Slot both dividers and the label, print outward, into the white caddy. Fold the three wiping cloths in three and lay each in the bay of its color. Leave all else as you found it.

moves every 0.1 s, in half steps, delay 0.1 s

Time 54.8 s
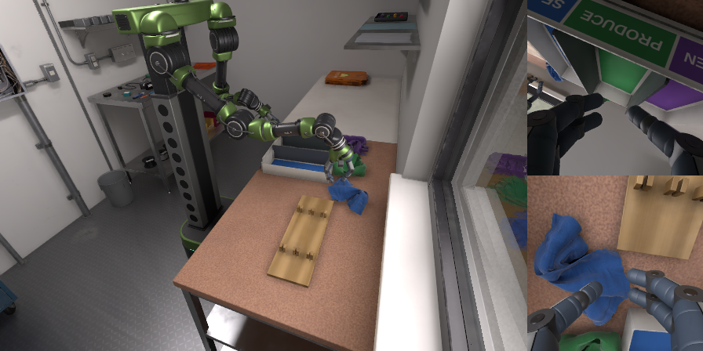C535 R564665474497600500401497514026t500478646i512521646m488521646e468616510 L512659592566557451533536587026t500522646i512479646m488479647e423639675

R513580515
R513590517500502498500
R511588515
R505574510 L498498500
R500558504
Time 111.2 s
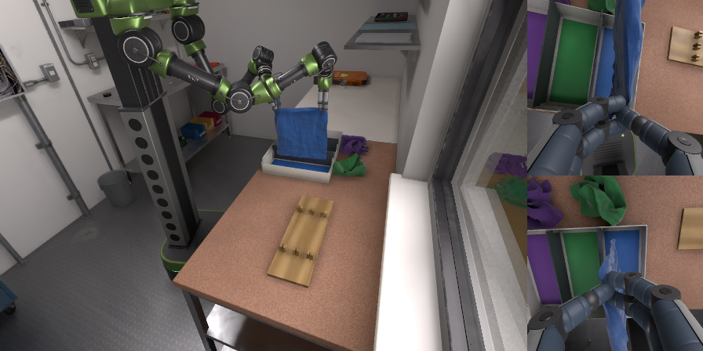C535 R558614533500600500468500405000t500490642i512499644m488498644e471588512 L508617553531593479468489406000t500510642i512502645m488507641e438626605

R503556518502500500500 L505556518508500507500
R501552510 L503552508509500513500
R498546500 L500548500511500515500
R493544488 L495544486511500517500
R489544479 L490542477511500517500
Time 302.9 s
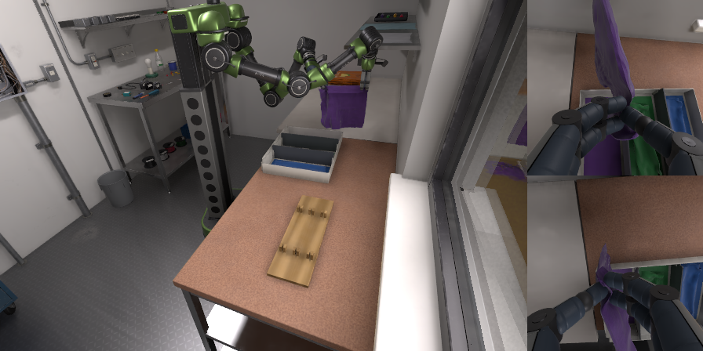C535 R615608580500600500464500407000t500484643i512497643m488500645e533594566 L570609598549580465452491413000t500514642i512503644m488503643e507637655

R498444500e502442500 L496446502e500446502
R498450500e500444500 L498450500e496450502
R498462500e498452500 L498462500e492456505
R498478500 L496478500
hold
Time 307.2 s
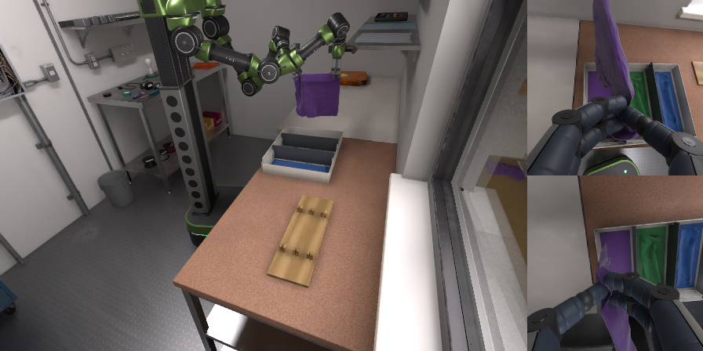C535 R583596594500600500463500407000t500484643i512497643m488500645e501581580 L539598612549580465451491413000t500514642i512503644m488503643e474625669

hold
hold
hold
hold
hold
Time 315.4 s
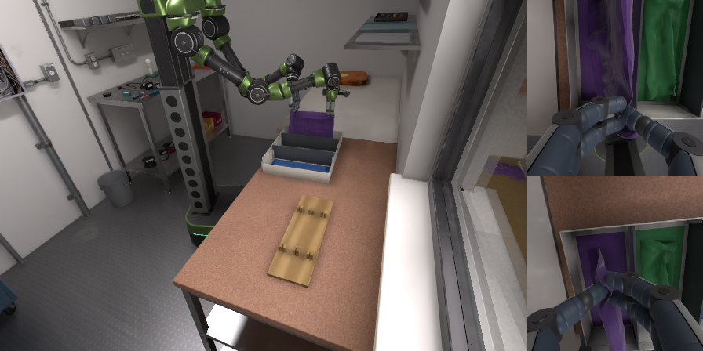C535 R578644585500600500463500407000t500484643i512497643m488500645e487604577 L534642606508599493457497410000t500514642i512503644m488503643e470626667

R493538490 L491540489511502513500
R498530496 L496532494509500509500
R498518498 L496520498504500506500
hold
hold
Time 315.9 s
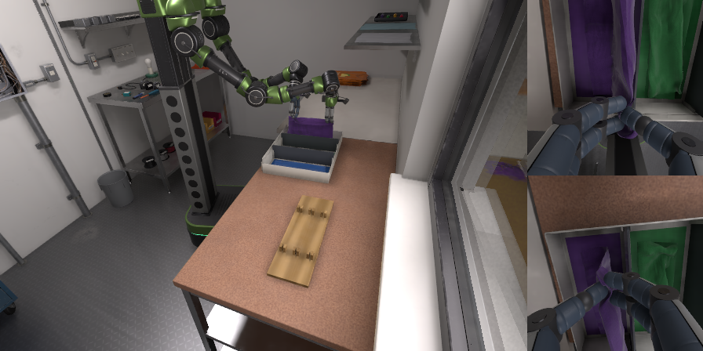C535 R577651583500600500464500407000t500484643i512497643m488500645e485606575 L533649604500600500457500410000t500514642i512503644m488503643e472624664

hold
hold
R502504504502502498500 L496508502502500500500
R503512508504502498500 L498518506506500498500
R507524516508502497500 L501528514508500497500
R510530523510500495500 L504534524510502495500
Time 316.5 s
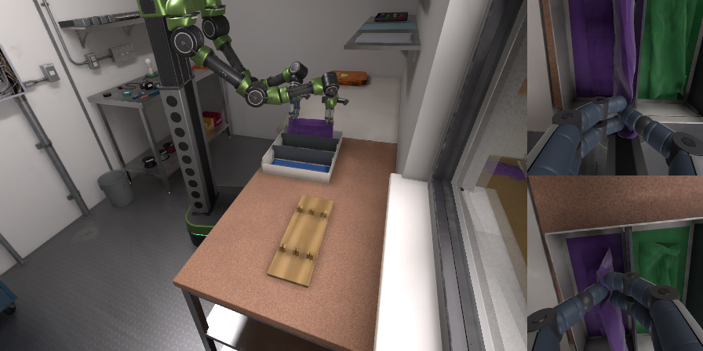C535 R577653584501600502463502407000t500484643i512497643m488500645e484607575 L533651604501600501457501410000t500514642i512503644m488503643e472624664

R514534533510500495500 L506538532510502497500
R515534539508500495500 L508538538510502497500
R517534543510500495500 L511536539510500497500
R517534543510500493500 L511538541512500495500
R517534545513502489500 L511540541514500495500
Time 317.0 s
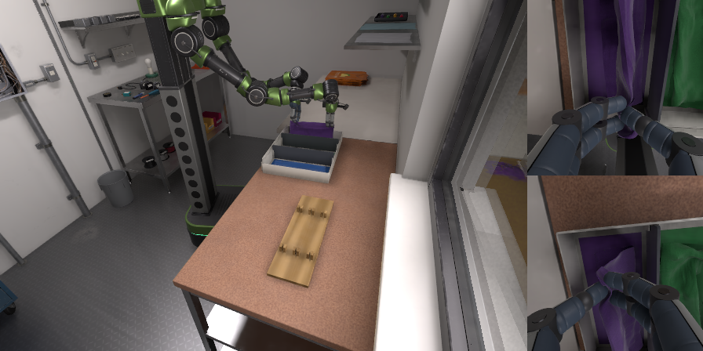C535 R580661591503600509463509407000t500484643i512497643m488500645e485606576 L536659611503600508457509410000t500514642i512503644m488504643e471625666

R517536545515502487500 L511542543516500495500
R517540545519502483500 L511544543518500493500
R517542545521502481500 L511546541518502493500
R515544541520504475500 L508548536520502493500
R510546533520504473500 L506548528518502493500
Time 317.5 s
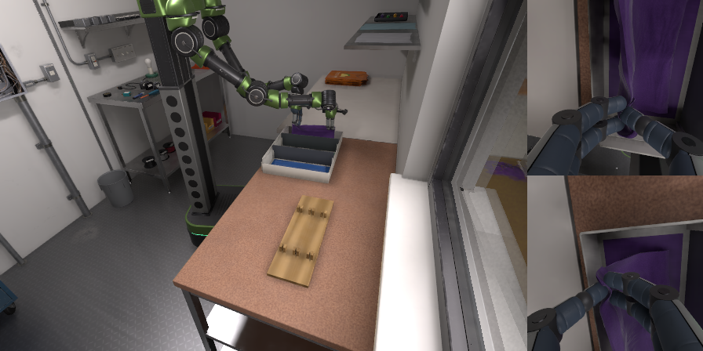C535 R584670601513597521464524410000t500484643i512497643m488500645e485606578 L539668620508598520458521412000t500514642i512503644m488504643e469627668

R503546514513504477500 L499550512
R496542496503504484500 L492548497500500500500
R491534479484504495500 L487542481482500507500
R488526469466502504500 L484534471467500514500
R486518465455502511500 L480530465455502519500
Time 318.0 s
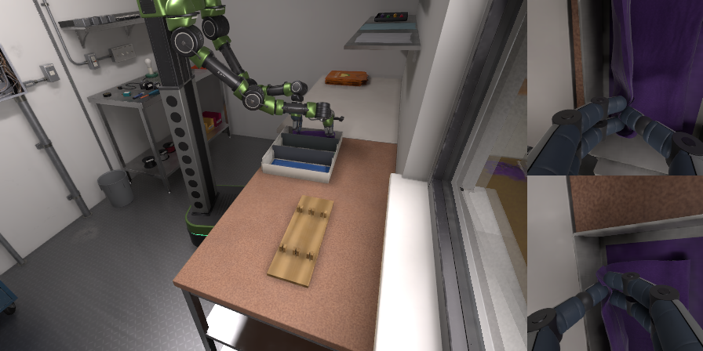C535 R584680601525594522465530411000t500484643i512497643m488500645e480612578 L539678620508598520458522412000t500514642i512503644m488504643e468628668

R486514463447500515500 L479526461449502521500
R483512461445502516500 L479526461445500522500
R485510459445500516500 L479524461447500521500
R486510465453500513500 L480522467453500519500
R490506473463500510500m500479487 L484516475465500514500
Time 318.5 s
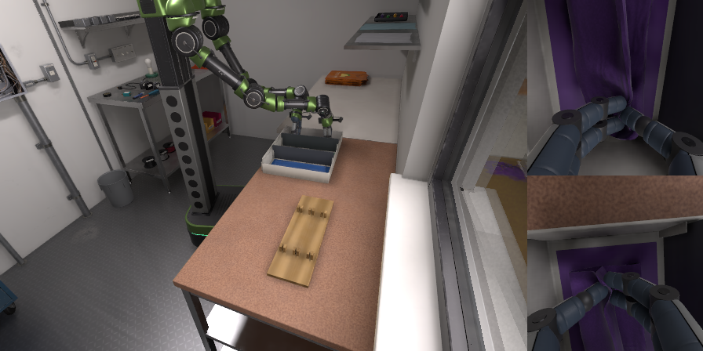C535 R581684592514598485464491407000t500484643i512497643m488500645e481611582 L536683611494598484457483411000t500514642i512503644m488504643e468628672

R493502484476500506500 L489510485479500509500
hold
hold
hold
hold
Rt500523488i500484490m500482489 L492500499498502500500t500478489i500516490m500514491
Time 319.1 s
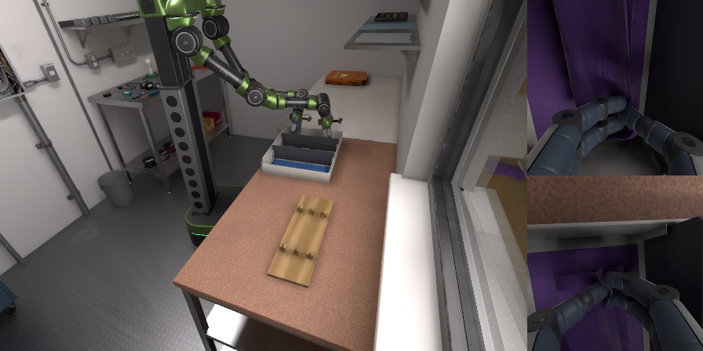C535 R579685589511595472465477409000t500484643i512497643m488500645e482609585 L535685608489595472459470414000t500513642i512503644m488503643e469628674

Rt500514495i500498497m500496496 L490500497t500488496i500502497m500500498
R500494500t500502501i500515502m500512501 L490500495t500501501i500486501m500484502
Rt500497503i500520503m500517502 L490500495t500506503i500481502m500480503
Rt500494503i500520503m500517502 Lt500509504i500481502m500480503
Ri500511502m500510501 L496500498t500506503i500489502m500489502
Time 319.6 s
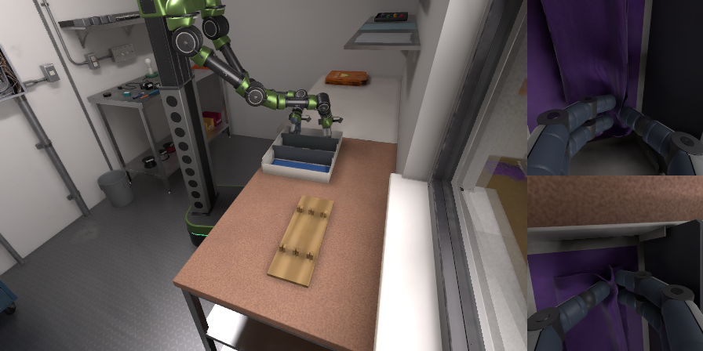C535 R580685589511595472465477409011t500484644i512512646m488512646e482609585 L533685607488595471458469415010t500516644i512488646m488488646e469629674

Ri500504500m500504500 Lt500502501i500496501m500496501
Ri500499500
Ri500499500 L498498500m500501500
Rm500499500 Li500501500
hold
L498498498
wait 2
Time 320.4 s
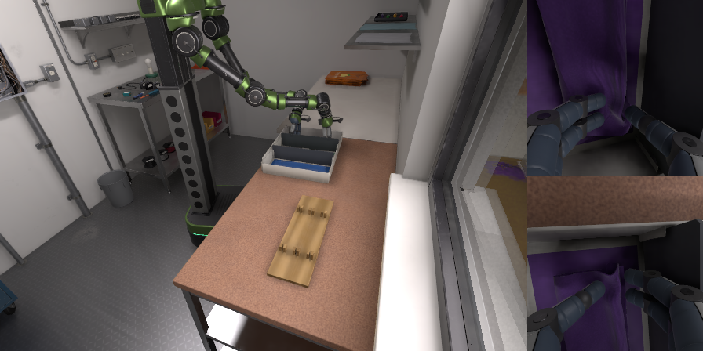C535 R580685589511595472465477409020t500481645i512518647m488518646e482609585 L533685606488595471458469415020t500519646i512482647m488482647e468629674

hold
R498486500502500502500 L498486502502500498500
R498470502504500502500 L498470502504500498500
R500440504508502503500 L498442504508500495500
R498416504512502503500 L500416506512500495500
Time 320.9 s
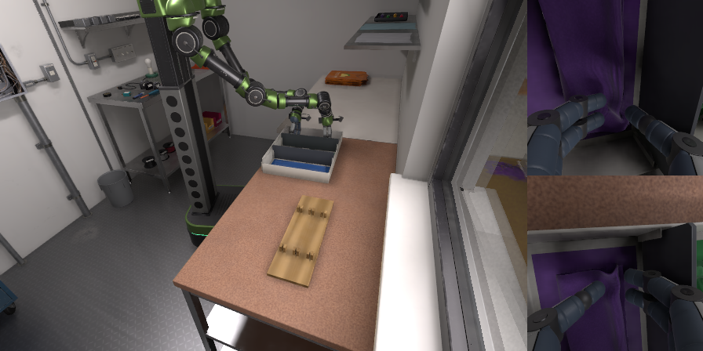C535 R580682589510596474465479409020t500481645i512518647m488518646e483609585 L533682606489595472458470414020t500519646i512482647m488482647e468629674

R500392496516502505500 L501394514515500491500
R497384486516502505500 L502384526515500489500
R494388462514502505500 L503390548509500483500
R490402443510502505500 L508404568501500480500
R487422423 L509424584492500476500
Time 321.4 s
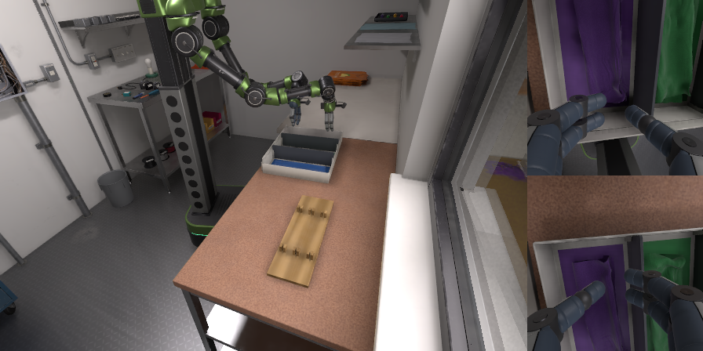C535 R579660586507598484464487408020t500481645i512518647m488518646e483609581 L534660612498598481456482412020t500519646i512482647m488482647e467629673

R485438419502500502500 L508442588490500477500
R488458431 L507460574491500481500
R491472450 L503474552493500486500
R494486474 L502486528
hold
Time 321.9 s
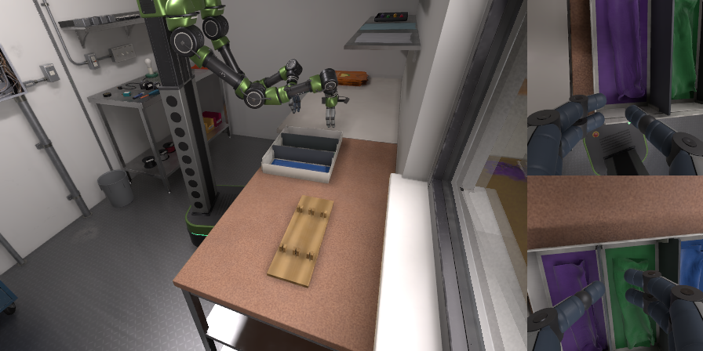C535 R577649571506599486464489407020t500481645i512518647m488518646e483608574 L536650627512596474454483413020t500519646i512482647m488482647e462633681

hold
hold
hold
hold
hold
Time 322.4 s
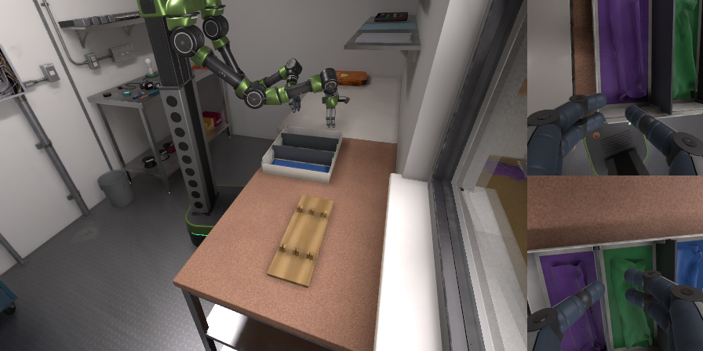C535 R577649571505599486464488407020t500481645i512518647m488518646e483608573 L537650628512596474453483413020t500519646i512482647m488482647e462633681

hold
R498498500
hold
hold
hold
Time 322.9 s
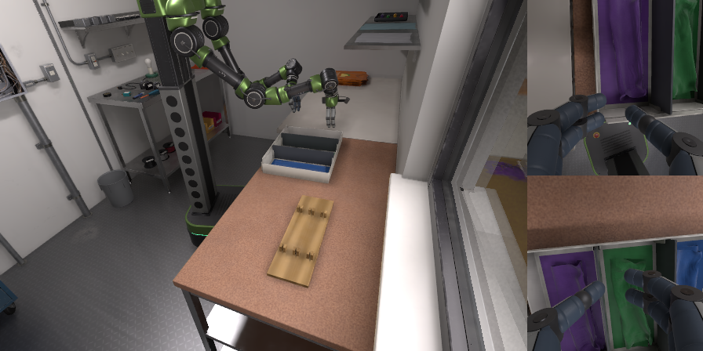C535 R577649571505599486464488407020t500481645i512518647m488518646e483608573 L537650628512596474453483413020t500519646i512482647m488482647e462633681

done
